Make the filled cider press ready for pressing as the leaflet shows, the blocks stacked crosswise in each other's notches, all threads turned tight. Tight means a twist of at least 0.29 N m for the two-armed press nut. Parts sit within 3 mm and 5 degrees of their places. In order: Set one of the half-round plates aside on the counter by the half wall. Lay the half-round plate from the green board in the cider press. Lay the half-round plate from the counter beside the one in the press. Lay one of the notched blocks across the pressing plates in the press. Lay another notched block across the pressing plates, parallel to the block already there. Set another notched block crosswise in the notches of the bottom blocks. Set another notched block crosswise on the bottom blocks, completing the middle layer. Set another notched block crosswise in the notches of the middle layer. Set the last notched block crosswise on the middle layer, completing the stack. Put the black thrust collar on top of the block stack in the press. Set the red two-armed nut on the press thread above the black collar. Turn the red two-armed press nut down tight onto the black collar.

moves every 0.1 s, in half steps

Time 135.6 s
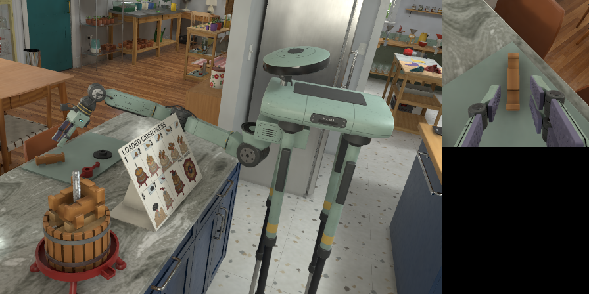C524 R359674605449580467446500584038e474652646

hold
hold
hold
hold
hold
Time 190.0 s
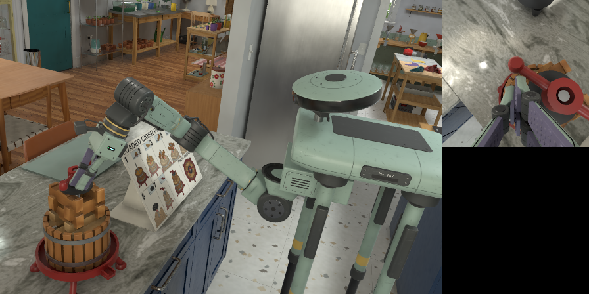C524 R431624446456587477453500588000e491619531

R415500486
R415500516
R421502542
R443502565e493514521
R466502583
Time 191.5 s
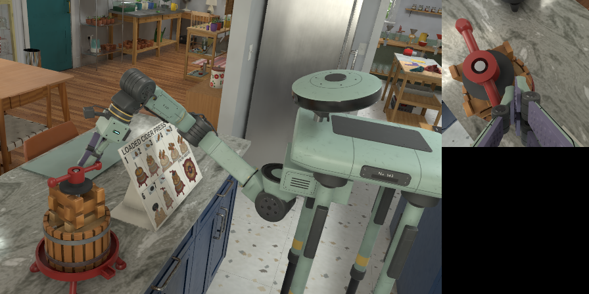C524 R430624473455586476453500588000e495623551

hold
R510502500
hold
hold
R510502500e496506499
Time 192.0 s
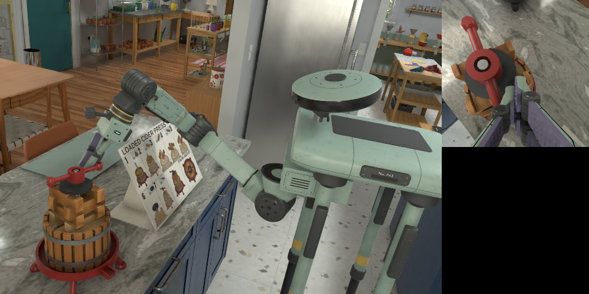C524 R430624472455586476454500589000e495623551

R513500499
hold
hold
R512500501
hold
R510500502
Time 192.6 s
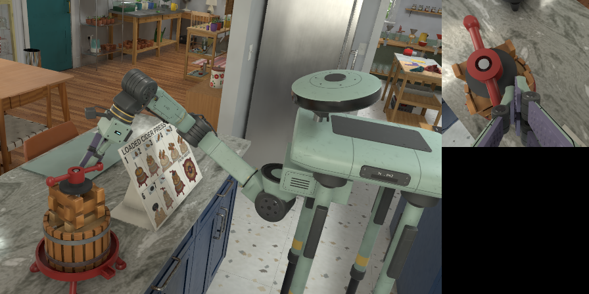C524 R431624472455586477454500589000e494624551

R504490509
R500478516
R502460517
R508452508497500503540
R533456499496500507540
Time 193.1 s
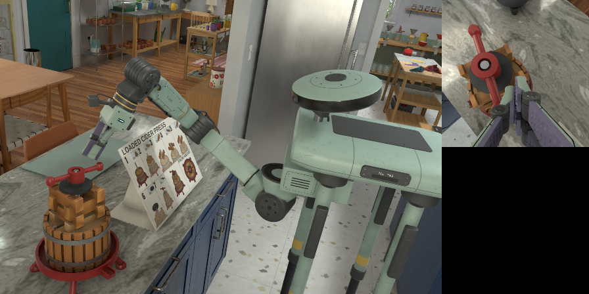C524 R432616475454585475453500588002e496620550

R558466498495500511540
R582476498492500517540
R595484494489500520540e525512557
R595490494489500520540e520514547
R586492492490500516540
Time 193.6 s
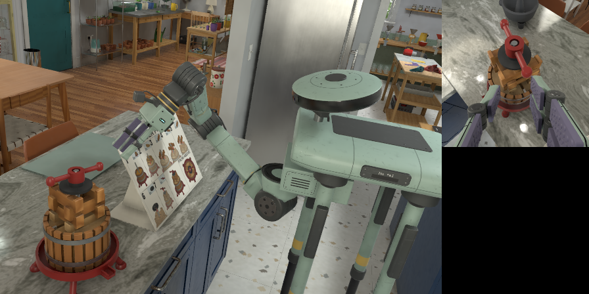C524 R455610474440574469454499589044e502620562

R567496492492498508540
R548498496495498505532
R525500499
hold
hold
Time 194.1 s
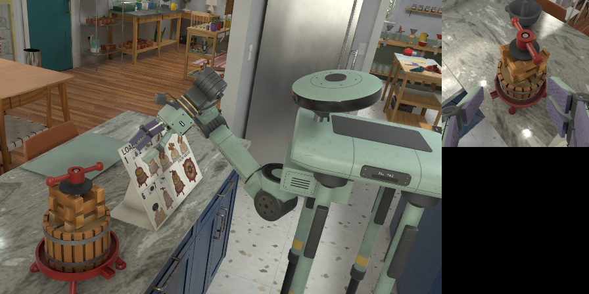C524 R464610473437570467453500588080e505621566

R498500498
hold
hold
hold
hold
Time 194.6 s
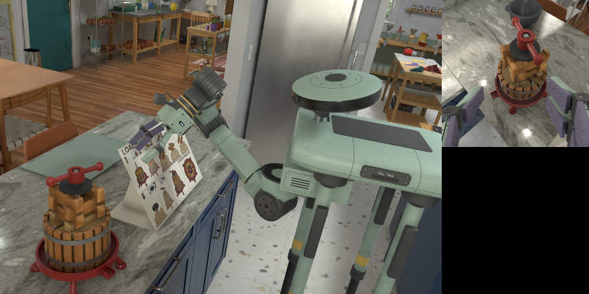C524 R464610473438571467453500588080e505620566

hold
hold
hold
hold
hold
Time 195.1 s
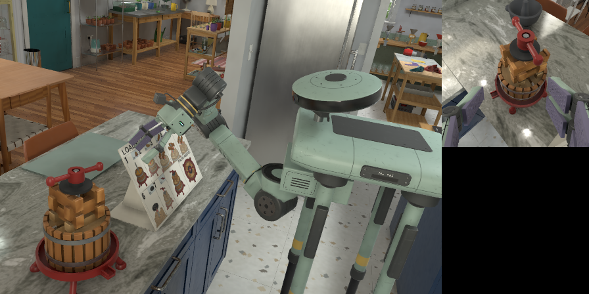C524 R464610473438571467453500588080e505620566

done
